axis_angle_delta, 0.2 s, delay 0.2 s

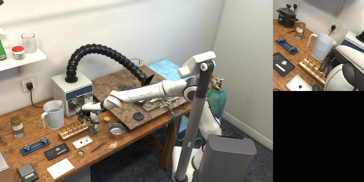R 130 722 114, -15 20 -97, 51 86 10, 25, tips 23 34 155, 23 99 157, 8 62 105, -14 57 94, -30 56 84. Camera -1019 375 1222, 82 5 -58, 11 -99 7

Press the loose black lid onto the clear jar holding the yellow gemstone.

position: 9.8 -0.2 -0.5; rotation: -0.70 -0.71 -0.08 2.7; gripper: 2.5; thumb: 0.0 0.0 0.0; index: 0.0 -0.1 0.0; middle: 0.0 0.0 0.0; ring: 0.0 0.0 0.0; little: 0.0 0.0 0.0
